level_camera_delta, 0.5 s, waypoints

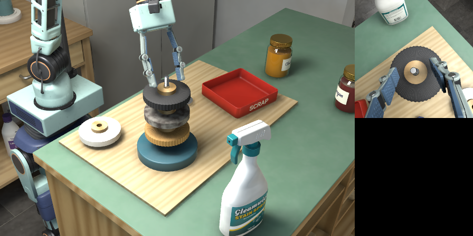R -26 584 970, 22 87 -45, -89 0 -45, 64. Base. Camera 842, 0 59 80, 100 0 0

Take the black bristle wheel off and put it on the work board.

R500516500500500500500 B500500500
